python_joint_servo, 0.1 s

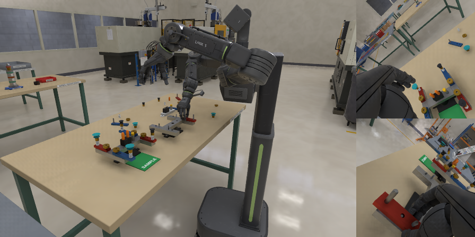R joints 95 12 -115 120 55 -33 46, 316 117 73, -4 2 -100, 15 99 2, 22, tips 13 20 105, 20 55 106, 5 54 106, -8 35 47, -18 35 43. L joints 67 122 -43 118 111 -71 5, 317 472 350, 0 0 -100, -100 0 0, 81, tips 13 10 103, 18 -89 104, 3 -89 105, -11 -90 102, -24 -88 86. Torso joints 741. Base. Camera -84 1234 521, 35 -87 -36, -93 -37 0
right.servo_j([1.666, 0.207, -2.014, 2.091, 0.968, -0.584, 0.798])
right.gripper.move(0.022)
right.move_thumb(0.013, 0.020, 0.105)
right.move_index(0.020, 0.055, 0.106)
right.move_middle(0.005, 0.054, 0.106)
right.move_ring(-0.008, 0.035, 0.047)
right.move_little(-0.018, 0.035, 0.043)
left.servo_j([1.178, 2.127, -0.745, 2.064, 1.941, -1.241, 0.092])
left.gripper.move(0.081)
left.move_thumb(0.013, 0.010, 0.103)
left.move_index(0.018, -0.089, 0.104)
left.move_middle(0.003, -0.089, 0.105)
left.move_ring(-0.011, -0.090, 0.102)
left.move_little(-0.024, -0.088, 0.086)
torso.move(0.741)
base.move(0.000, 0.000, 0.000)

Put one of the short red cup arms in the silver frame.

right.servo_j([1.669, 0.206, -2.013, 2.091, 0.974, -0.584, 0.796])
right.gripper.move(0.025)
right.move_thumb(0.013, 0.018, 0.105)
right.move_index(0.020, 0.056, 0.106)
right.move_middle(0.005, 0.056, 0.105)
right.move_ring(-0.008, 0.034, 0.048)
